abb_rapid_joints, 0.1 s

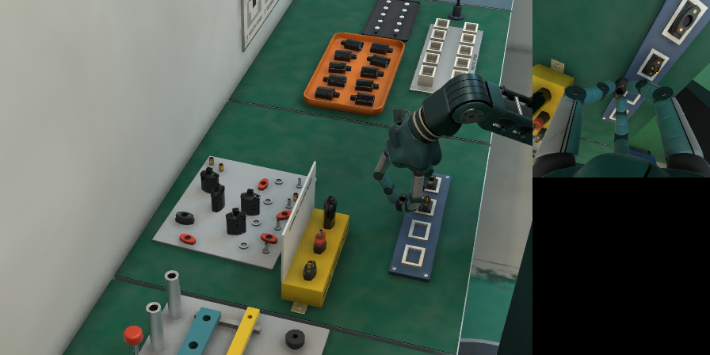R joints -81 -24 143 -24 -84 -147, 157 190 62, 1 2 -100, -73 -68 -3, 18, tips 0 -19 153, 15 8 153, -14 8 153. Torso joints 689. Base. Camera -737 895 979, 71 -34 -62, -43 -90 0
MoveAbsJ [-80.9,-24.3,142.6,-24.0,-83.8,-146.6], vmax, fine, tool0;
g_MoveTo 18.0;
Set_thumb [0.0,-18.8,152.5];
Set_index [14.6,8.4,152.7];
Set_middle [-14.1,8.2,152.5];
Set_torso [688.6];
Set_base [0.0,0.0,0.0];

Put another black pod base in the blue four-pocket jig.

MoveAbsJ [-95.2,-28.0,141.8,-30.8,-85.2,-133.6], vmax, fine, tool0;
g_MoveTo 2.8;
Set_thumb [0.0,-11.8,149.6];
Set_index [10.4,2.3,150.3];
Set_middle [-11.1,3.2,150.4];
Set_base [0.1,0.0,0.0];
